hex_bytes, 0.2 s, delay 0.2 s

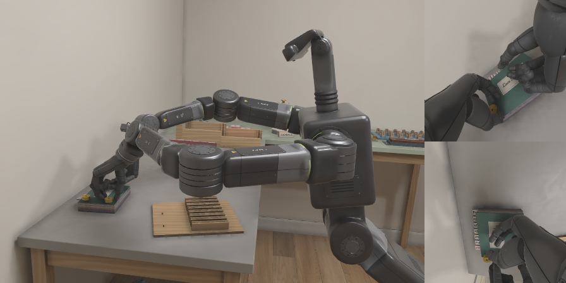R -323 409 1140, -66 32 -68, 22 95 23, 13, tips 15 33 124, 23 61 125, 6 60 125, -10 40 66, -21 39 60. L -289 432 1066, -1 100 0, 98 1 -17, 25, tips 15 -27 124, 24 -67 125, 6 -67 125, -10 -40 66, -22 -39 59. Base. Camera 477, 1 23 97, 100 -4 0

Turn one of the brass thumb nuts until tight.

800800800800800800C7A80080080080080080080680E8028008008008008008007747D7803800800800BC3800800800800800800800800800800800800800800800800800800
